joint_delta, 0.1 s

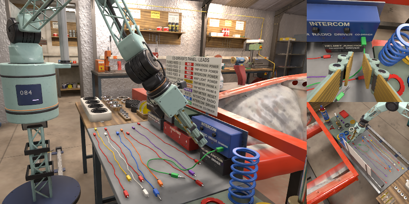R joints -25 67 77 -107 -32 61, 910 596 173, 12 62 -78, 98 -18 1, 24. Torso joints 318. Camera 1513 123 483, -88 42 -23, 42 91 1

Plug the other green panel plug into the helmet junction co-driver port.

R500478585640546402500
